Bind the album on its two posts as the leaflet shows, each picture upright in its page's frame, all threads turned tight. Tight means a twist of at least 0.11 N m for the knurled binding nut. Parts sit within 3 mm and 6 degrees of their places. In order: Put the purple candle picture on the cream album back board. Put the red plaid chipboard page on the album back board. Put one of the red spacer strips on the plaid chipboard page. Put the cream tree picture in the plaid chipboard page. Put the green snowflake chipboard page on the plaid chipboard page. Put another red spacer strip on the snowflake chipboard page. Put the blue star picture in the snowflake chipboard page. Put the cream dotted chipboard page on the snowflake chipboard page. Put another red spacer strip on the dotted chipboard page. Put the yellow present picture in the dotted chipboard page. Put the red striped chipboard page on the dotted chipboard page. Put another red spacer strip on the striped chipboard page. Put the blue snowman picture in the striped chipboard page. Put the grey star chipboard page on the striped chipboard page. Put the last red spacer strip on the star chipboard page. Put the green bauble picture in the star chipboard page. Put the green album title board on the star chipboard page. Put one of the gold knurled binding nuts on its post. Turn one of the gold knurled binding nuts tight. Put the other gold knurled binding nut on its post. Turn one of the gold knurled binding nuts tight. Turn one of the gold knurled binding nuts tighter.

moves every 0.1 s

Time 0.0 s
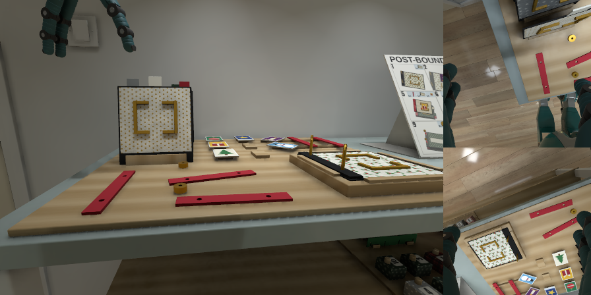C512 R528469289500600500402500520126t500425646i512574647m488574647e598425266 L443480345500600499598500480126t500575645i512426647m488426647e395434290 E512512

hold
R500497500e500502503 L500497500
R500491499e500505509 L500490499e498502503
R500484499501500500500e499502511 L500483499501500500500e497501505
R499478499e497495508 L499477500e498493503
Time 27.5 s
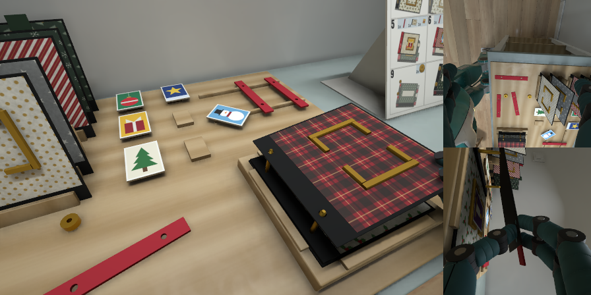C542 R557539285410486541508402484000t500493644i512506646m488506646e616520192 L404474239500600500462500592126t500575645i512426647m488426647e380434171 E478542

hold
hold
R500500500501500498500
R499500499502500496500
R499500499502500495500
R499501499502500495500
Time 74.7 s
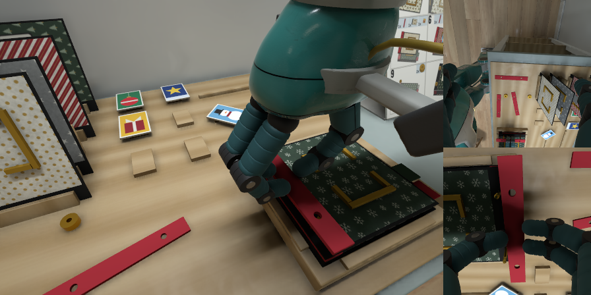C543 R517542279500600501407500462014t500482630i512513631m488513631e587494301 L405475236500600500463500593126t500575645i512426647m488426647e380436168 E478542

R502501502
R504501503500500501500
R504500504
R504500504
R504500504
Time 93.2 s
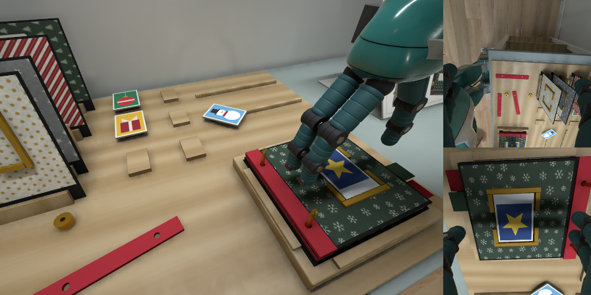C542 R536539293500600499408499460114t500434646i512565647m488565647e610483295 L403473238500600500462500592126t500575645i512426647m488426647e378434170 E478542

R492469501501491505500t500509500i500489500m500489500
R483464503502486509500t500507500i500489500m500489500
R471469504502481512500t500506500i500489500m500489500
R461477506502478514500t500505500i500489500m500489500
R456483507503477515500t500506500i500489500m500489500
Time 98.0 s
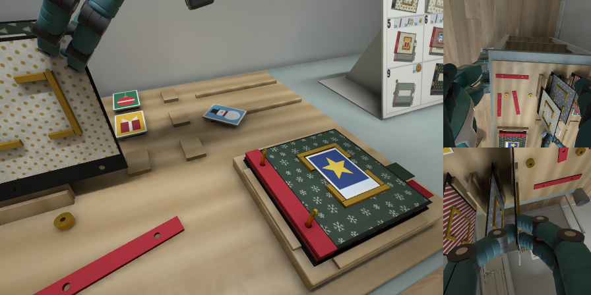C542 R465515302440570462535480409000t500493645i512506646m488506646e567497306 L403473238500600500462500592126t500575645i512426647m488426647e378434170 E478542

R550495516
R549491516499500500500
R547485514498501501500
R546480511497502501500e540488492
R546478505494505503500e544489487
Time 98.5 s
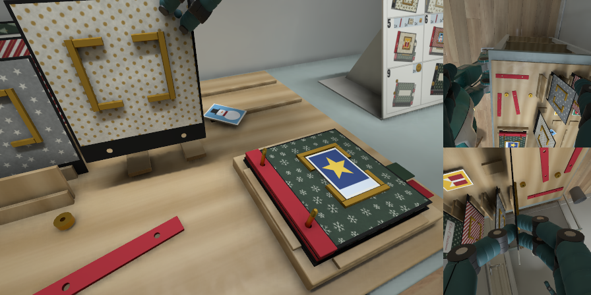C542 R492507310437567461533478408000t500493645i512506646m488506646e590493303 L403473238500600500462500592126t500575645i512426647m488426647e378434170 E478542

R545478498490509506500
R538484491487512508500
R530490487485513509500
R522497484484514509500
R517501483484514509500
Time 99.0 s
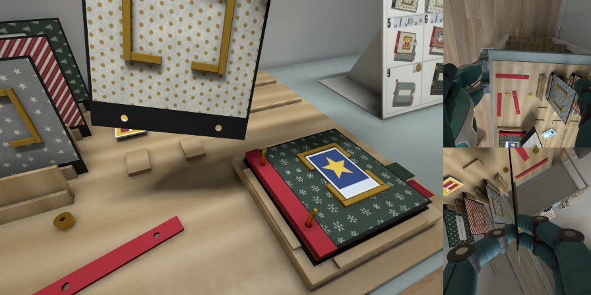C542 R508501304419547464515458411000t500493645i512506646m488506646e614495287 L403473238500600500462500592126t500575645i512426647m488426647e378434170 E478542

R516504484484514510500
R518505484484514510500
R519507484484515510500
R520508485485515510500e523513449
R522509485485514510500
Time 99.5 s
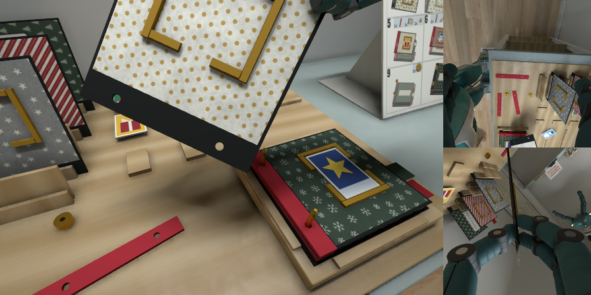C542 R518503296405522479502435424000t500493645i512506646m488506646e629503263 L403473238500600500462500592126t500575645i512426647m488426647e378434170 E478542

R523511485484514509500
R524513486484514509500
R526514487484514510500
R528516488484515510500
R529518488485515509500
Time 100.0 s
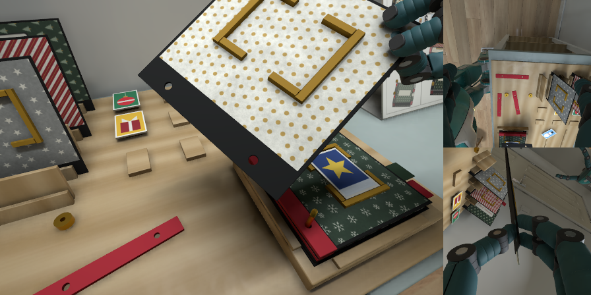C542 R533510289400502503497415448000t500493645i512506646m488506646e633510229 L403473238500600500462500592126t500575645i512426647m488426647e378434170 E478542

R530519489485514509500e494503440
R531521490484514510500e489502443
R531525490484514510500e485502446
R529528491485514509500
R524530493487513508500e475509461
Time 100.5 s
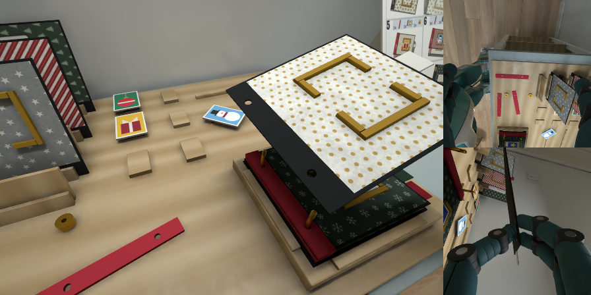C542 R550524287406489531502403474000t500493645i512506646m488506646e627512200 L403473240500600500462500592126t500575645i512426647m488426647e379434171 E478542

R519532494489511507500e472513469
R511527496492507505500
R504520498496503502500
R501511500498501501500
hold
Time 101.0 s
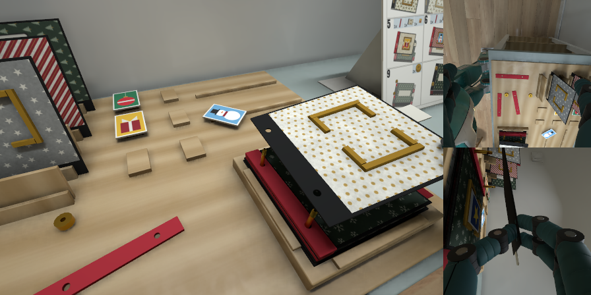C542 R554534284410487541507402484000t500493645i512506646m488506646e617517190 L403473238500600500462500592126t500575645i512426647m488426647e378434170 E478542

hold
hold
R500501500499499498500
R501502501498498498500
R501503501497497498500
R500503501497497498500
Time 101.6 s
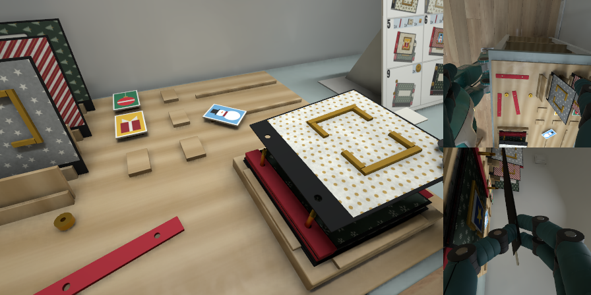C542 R554535284408491539505401487000t500493645i512506646m488506646e620516192 L403473238500600500462500592126t500575645i512426647m488426647e378434170 E478542

hold
hold
hold
R500502500
R500504500
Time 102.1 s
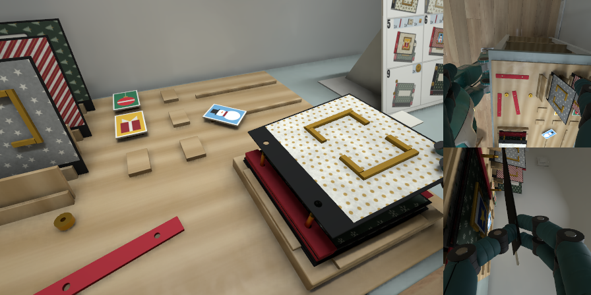C542 R554536284408492538504401489000t500493645i512506646m488506646e621515193 L403473238500600500462500592126t500575645i512426647m488426647e378434170 E478542

R500505500
R500505500
R500505500
R500504500
hold
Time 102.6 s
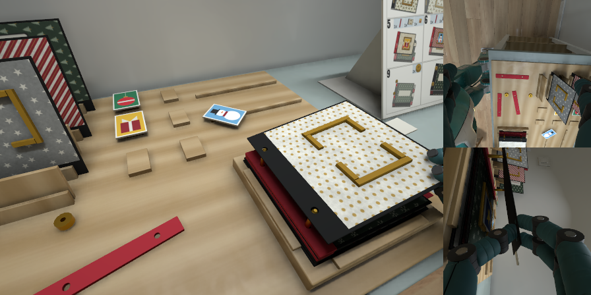C542 R554538284408492538504401488000t500493645i512506646m488506646e620517193 L403473238500600500462500592126t500575645i512426647m488426647e378434170 E478542

R500501500
hold
hold
R500500500501500497500
R500500499502500495500
R499500499503500494500
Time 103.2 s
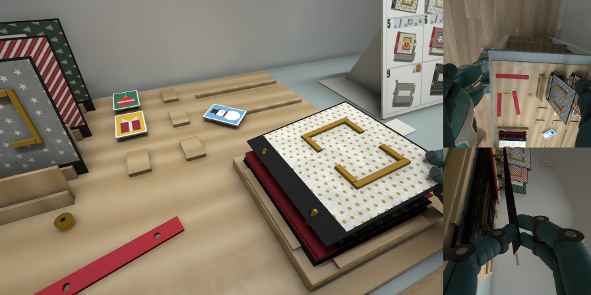C542 R554539284407495537500401487000t500493645i512506646m488506646e620516193 L403473238500600500462500592126t500575645i512426647m488426647e378434170 E478542

R499500500503500494500
R499500500502500495500e507493501
R499500500502500496500
R500500500501500497500
hold
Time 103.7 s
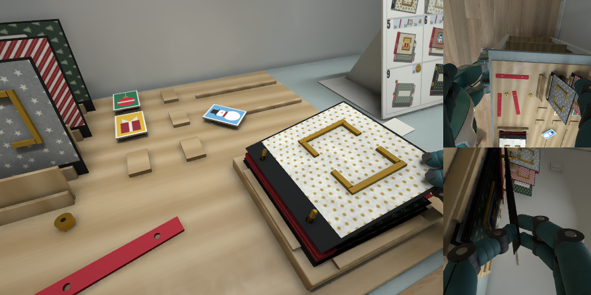C542 R554539286407502537492402483000t500493645i512506647m488506646e623513194 L403473240500600500462500592126t500575645i512426647m488426647e379434172 E478542

hold
hold
R500501500499500497500t500513493i500488494m500489495
R500501500498500493500t500504499i500496499m500497499
R501501501496500490500t500499500i500501500m500501500
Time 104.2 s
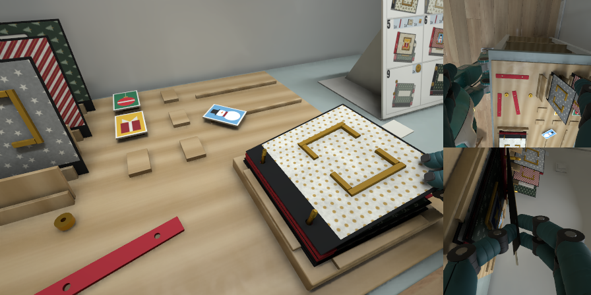C542 R554539286407507537487402485000t500493645i512507647m488507646e625511195 L403473240500600500462500592126t500575645i512426647m488426647e379434172 E478542

R501502502495500487500t500498500i500502500m500502500
R501503502494500486500t500497499i500503499m500503499
R501503502494501486500t500497499i500503499m500504499
R501503501494501486500m500503500
R500503501495500486500t500499500
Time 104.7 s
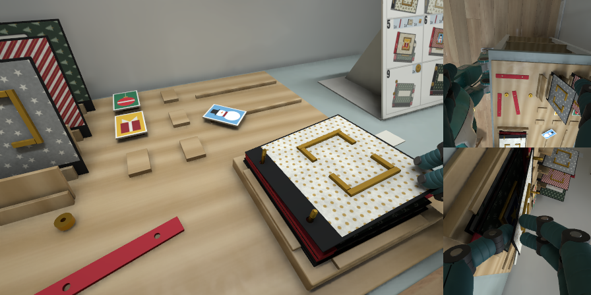C542 R554541286413534536462408496006t500488645i512511646m488511646e638496203 L403473240500600500462500592126t500575645i512426647m488426647e379434172 E478542

R500502501495500486500e524455539
R501502502495500488500
R508501501496500492500
R517500501498500495500
R522499500
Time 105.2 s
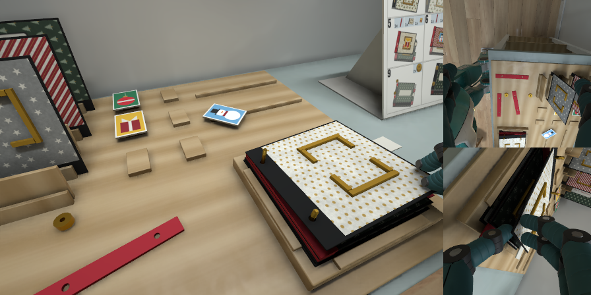C543 R557543285421553532445417502007t500488645i512511646m488511646e645478215 L403473238500600500462500592126t500575645i512426647m488426647e378434170 E478542

R522495501
R516483509i500501500e501491492
R509472519t500499500m500501500e504483509
R499475528
R493484534
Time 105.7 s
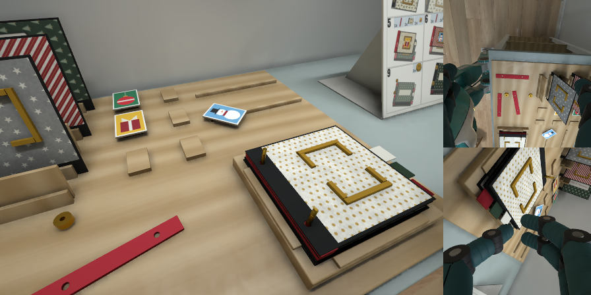C542 R564533293422553531444417502008t500487645i512512646m488512646e646473215 L403473238500600500462500592126t500575645i512426647m488426647e378434170 E478542

R492490530
R495494520
R498497510
hold
R500500500
hold
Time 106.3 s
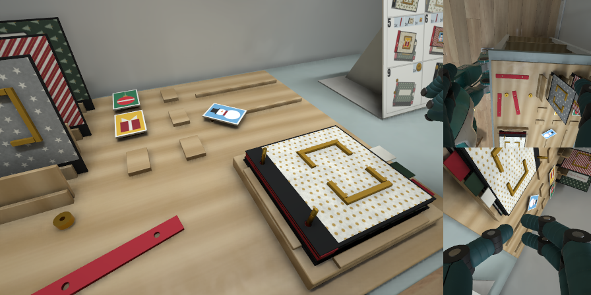C542 R562530302421553532445417502009t500487645i512512646m488512646e646473225 L403472238500600500462500592126t500575645i512426647m488426647e378434170 E478542

Rt500499501m500501501
Rt500491504i500509503m500509503
Rt500474506i500529506m500529506
Rt500456504i500546503m500543503
Rt500450497i500547498m500545498
Rt500465495i500536494m500536494
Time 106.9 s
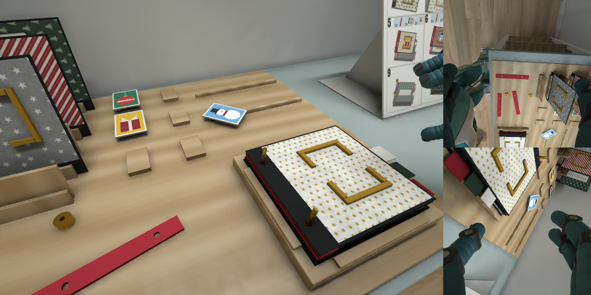C542 R561530302421553532445417502092t500444651i512554651m488553651e646473225 L403472238500600500462500592126t500575645i512426647m488426647e378434170 E478542

Rt500481494
Rt500492497
Ri500503499
hold
Rm500501500
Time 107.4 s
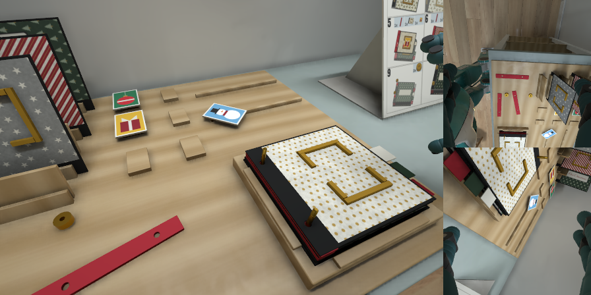C542 R562530302421553532445417502126t500425645i512574646m488573646e646473225 L403472238500600500462500592126t500575645i512426647m488426647e378434170 E478542

hold
Re499512494
Re497524488
Re495528487
Re493529488
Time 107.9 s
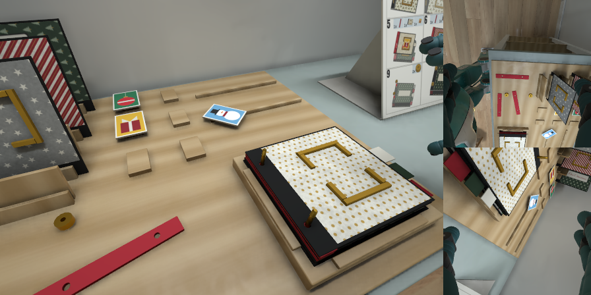C542 R562531302421553532445417502126t500424645i512574646m488574646e645482221 L403473238500600500462500592126t500575645i512426647m488426647e378434170 E478542

Rt500503500i500498500m500498500e491531488
R494499505500501500500t500511500i500489500m500489500e494521500
R487498511499502499500t500513500i500488500m500488500e499505518
R477496520498502498500t500511500i500489500m500489500e504492537
R469495528497502498500t500508500i500489500m500489500e503484555
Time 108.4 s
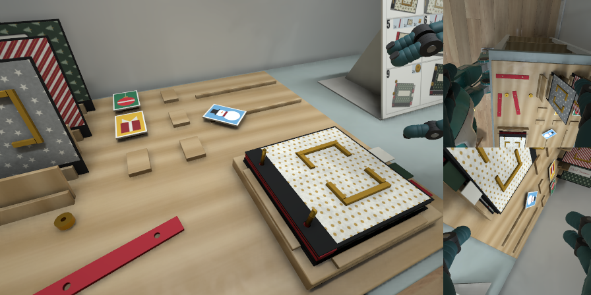C542 R555529310423555533443418505105t500439646i512560647m488560647e644489228 L403473240500600500462500592126t500575645i512426647m488426647e379434172 E478542

R462493533497503498500t500506500i500489500m500489500e498480564
R459494532496504497500t500505500i500489500m500489500e492481567
R457491525496505496500t500505500i500489499m500489499e486486562
R458491517495507496500t500507500i500489495m500489495e481499553
R457494507493508495500t500508500i500488490m500488490e475519546
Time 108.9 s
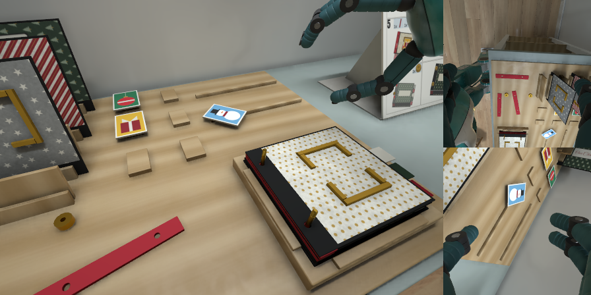C542 R532526321431563534438423518077t500448646i512542644m488542644e638482260 L403473238500600500462500592126t500575645i512426647m488426647e378434170 E478542

R454494494490510493500t500509499i500487485m500487485
R452492481489512492500t500509495i500489489m500489489
R455495471489514491500t500509492i500490494m500490494
R458496466488514490500t500509489i500491498m500491498
R459499465488514490500t500512488i500494499m500494499
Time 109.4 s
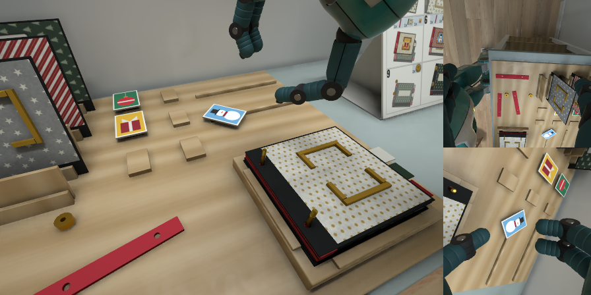C542 R508524308450580533434440546044t500464636i512525631m488525631e612500286 L403473238500600500462500592126t500575645i512426647m488426647e378434170 E478542

R461502464488513490500t500510492
R466504460488513490500t500508496e422512532
R470506456488513490500t500505499i500499500m500499500e427497528
R471509456487513490500t500505500e431486524
R472513457487514490500e435482517
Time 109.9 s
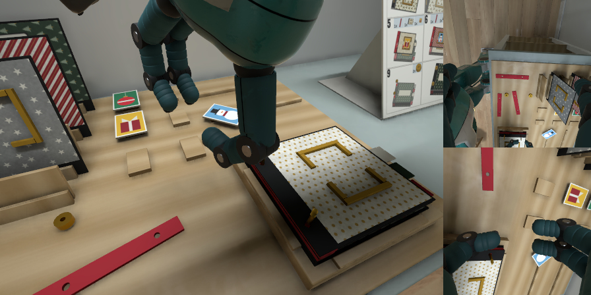C542 R491528285474594523440465572031t500475630i512523630m488523630e571503303 L403473238500600500462500592126t500575645i512426647m488426647e378434170 E478542

R473517457487514490500e440483510
R475520458487514490500e446484504
R478524459486514490500e453486500
R481528464488512491500e463489498
R486533473490510493500e475494496
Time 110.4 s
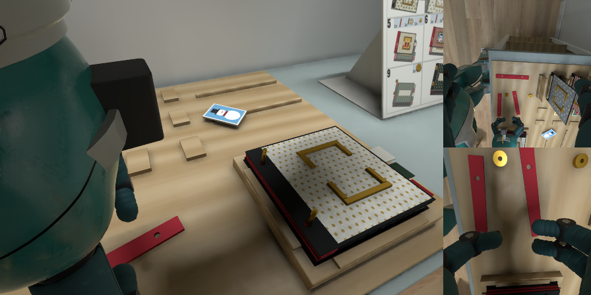C542 R480541264496600506456493590029t500476630i512522630m488522630e543494305 L403473238500600500462500592126t500575645i512426647m488426647e378434170 E478542

R491532482493507495500e487504494
R496526491495504498500e497511494
R499517497497502500500
R500508500499501500500
hold
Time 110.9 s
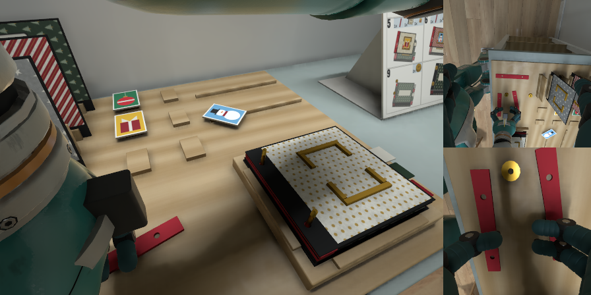C543 R478551260500600500462500593029t500476630i512522630m488522630e540497303 L403473238500600500462500592126t500575645i512426647m488426647e378434170 E478542

hold
hold
B493500498
B481500493
B471500489
B473500489
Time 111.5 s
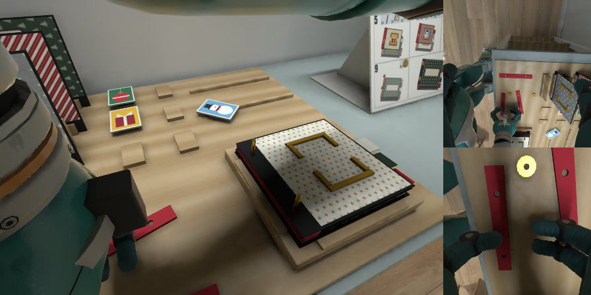C542 R482552259500600500462501593029t500476630i512522630m488522630e543498300 L406473237500600500462500592126t500575645i512426647m488426647e382434168 E478542

B485500494
hold
hold
hold
hold
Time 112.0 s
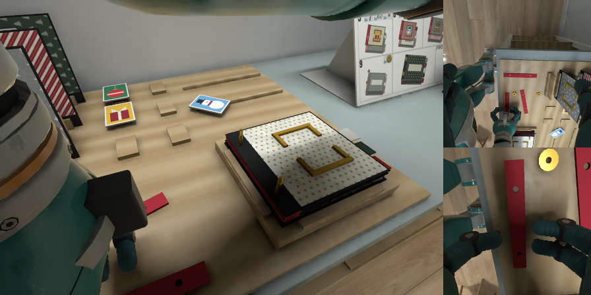C542 R481551261500600500464500593029t500476630i512522630m488522630e543497301 L405473240500600500464500593126t500575645i512426647m488426647e379433172 E478542

hold
hold
hold
hold
hold
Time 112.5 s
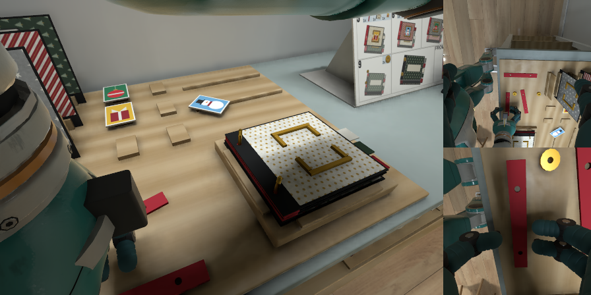C542 R480551260500600500462500593029t500476630i512522630m488522630e542498302 L404473238500600500462500593126t500575645i512426647m488426647e380434170 E478542

R500506500
R500512501
R501513502
R501512501
R500510501
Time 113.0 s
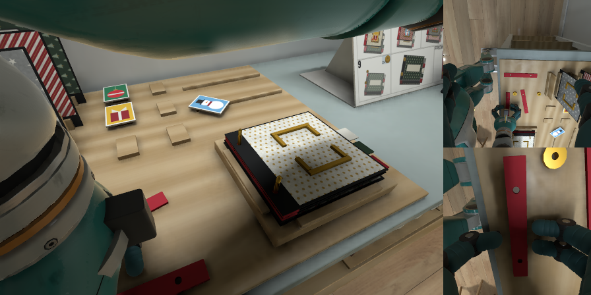C542 R480556260500600500462500593029t500476630i512522630m488522630e543500301 L404473238500600500462500593126t500575645i512426647m488426647e380434170 E478542

R500508500
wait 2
R500500500
hold
Rt500503500i500496500m500496500
Ri500495500m500495500
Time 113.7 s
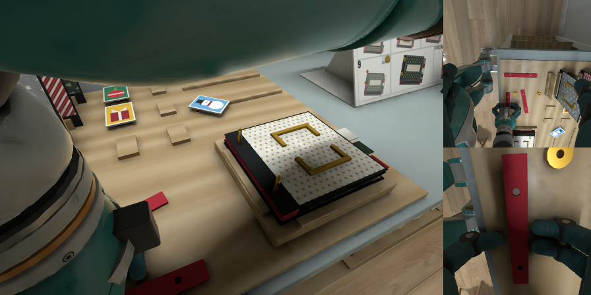C542 R480558260500600500462500593028t500477630i512522630m488522630e543501301 L404473238500600500462500593126t500575645i512426647m488426647e380434170 E478542

Rt500504500i500495500m500495500
Rt500503500i500495500m500495500
Rt500503500i500495500m500495500
Rt500503500i500495500m500495500
Rt500504500i500495500m500495500
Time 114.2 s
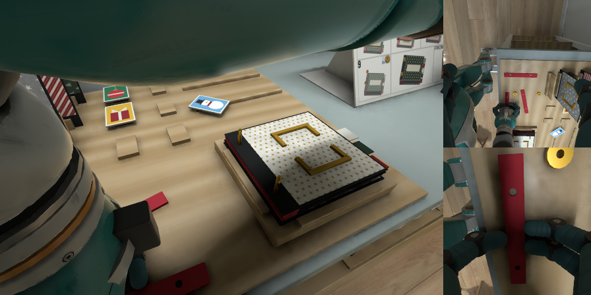C542 R480558260500600500462500593016t500481630i512514630m488514630e543501301 L404473238500600500462500593126t500575645i512426647m488426647e380434170 E478542

Rt500500499i500500499m500500499
Rt500502498i500499499m500499499
Ri500498499m500498499
R500499500t500503498i500497499m500497499
R500492500500497501500t500503499
R501483501500494501500
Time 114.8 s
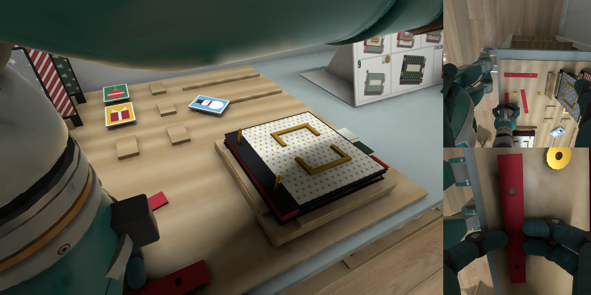C542 R480556260499600500460500592014t500482629i512513630m488513630e543500301 L404473238500600500462500593126t500575645i512426647m488426647e380434170 E478542

R504475505500488500500t500504499i500497499m500497499
R509472510500481499500
R517475519500471499500
R524480527500462500500
R528484532500457500500
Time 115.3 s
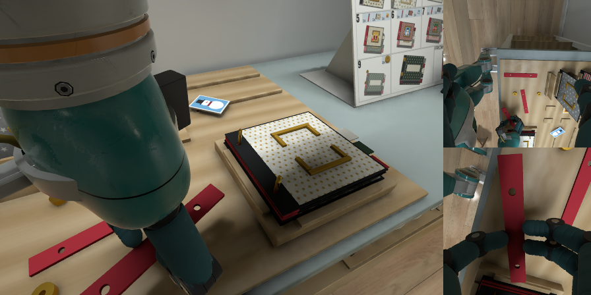C542 R489543270499600500420500560014t500482630i512513630m488513630e551488308 L404473238500600500462500593126t500575645i512426647m488426647e380434170 E478542

R530486534501454500500
R530488534501453500500
R529490534500454499500
R527493530500458499500
R523497526501463499500
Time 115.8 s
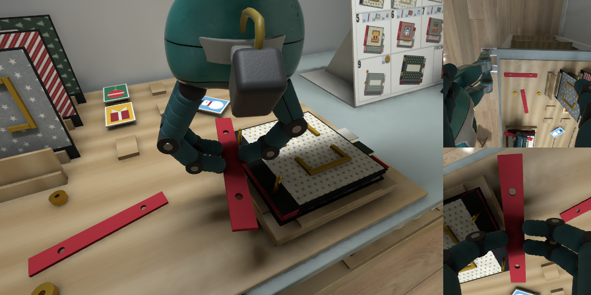C542 R504538287499600500402500482014t500482630i512513630m488513630e573475311 L404473238500600500462500593126t500575645i512426647m488426647e380434170 E478542

R517503518501472499500
R510507511500481500500
R504506505500490500500
R501502502
hold
R500500500
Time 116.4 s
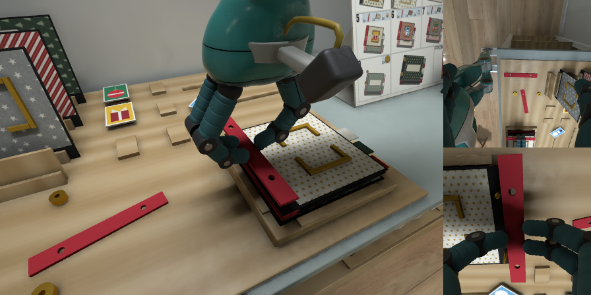C542 R508540292500600500409500459014t500482630i512513630m488513630e580474310 L404473238500600500462500593126t500575645i512426647m488426647e380434170 E478542

hold
R502501501
R503501503
R504500504
R504500504
R504501504
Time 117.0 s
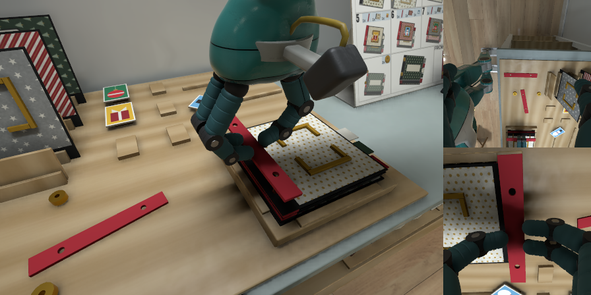C542 R509540293500600500409500459014t500482630i512513630m488513630e582473310 L404473238500600500462500593126t500575645i512426647m488426647e380434170 E478542

R504501504500501500500
R504501504
R503503503
R502505502
R501506501
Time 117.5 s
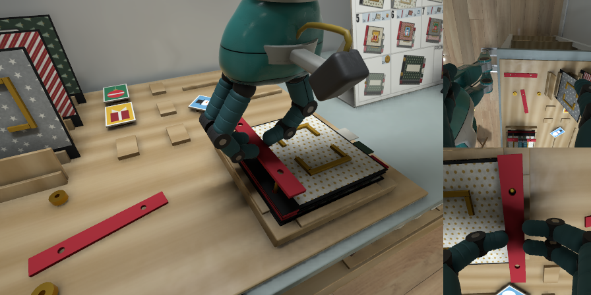C542 R511541295500600500408500460014t500482630i512513630m488513630e584474309 L404473238500600500462500593126t500575645i512426647m488426647e380434170 E478542

R500506500
R500505500
R500505500
R500505500
R500506500
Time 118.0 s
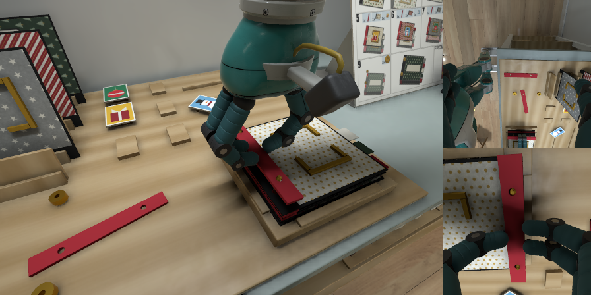C542 R511544295500600500408500460014t500482630i512513630m488513630e584475309 L404473238500600500462500593126t500575645i512426647m488426647e380434170 E478542

R500506500
R500506499
R500505500
R500505500
R500506500
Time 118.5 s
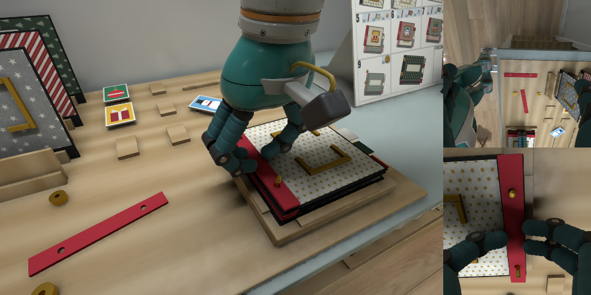C542 R511547295500600500408500460014t500482630i512513630m488513630e584477309 L404473238500600500462500593126t500575645i512426647m488426647e380434170 E478542

R500506500
R500504500
hold
R500500500
hold
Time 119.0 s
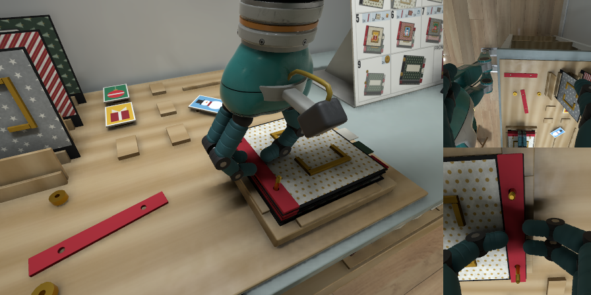C542 R511549295500600500408500460014t500482630i512513630m488513631e584478309 L404473238500600500462500593126t500575645i512426647m488426647e380434170 E478542

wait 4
Rt500502499i500498499m500498499
R500500500t500499500i500499500m500499500
Rt500498500i500502500m500502500
Rt500497500i500503500m500503500
Rt500495500i500507500m500507500
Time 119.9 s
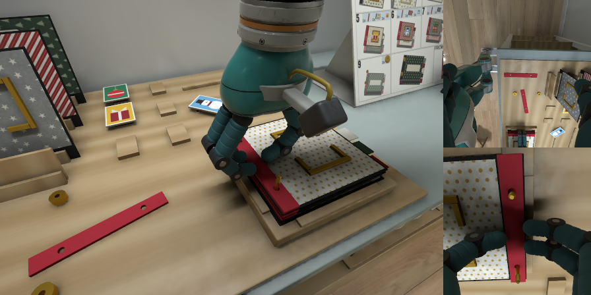C542 R511548295500600500408500460017t500480630i512515631m488515631e584478309 L404473238500600500462500593126t500575645i512426647m488426647e380434170 E478542

Rt500488501i500514500m500514500
Rt500485504i500520506m500520506
Rt500487505
R500500500
Rt500493503
